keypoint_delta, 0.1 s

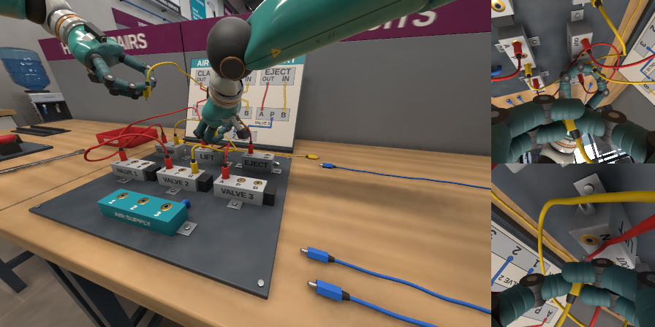R -75 124 428, -24 70 67, -73 32 -60, 0, tips 0 -10 130, 12 0 128, -12 12 131. L -214 13 395, 75 66 -3, 31 -31 90, 0, tips 0 10 130, 12 0 128, -12 -12 131. Base. Head 0 26. Camera 1057, 0 43 90, 100 0 0

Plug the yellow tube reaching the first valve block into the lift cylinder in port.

R500502500500500501500500501t500508494i500499499m500491496 L500500500t500493496i500501499m500512493 B500500500
